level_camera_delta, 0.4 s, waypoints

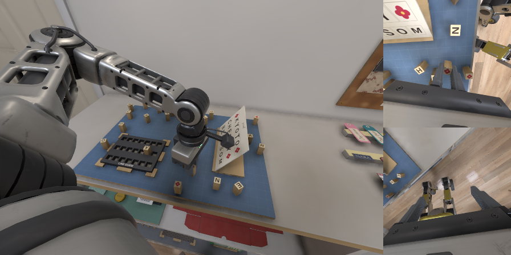R 286 167 11, 0 100 0, 80 0 -60, 110. L 0 371 257, 0 100 0, -48 0 -88, 17. Base. Head 37 40. Camera 431, 0 65 76, 100 0 0

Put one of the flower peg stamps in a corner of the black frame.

R500500500 L490461510500497500483 B500500500
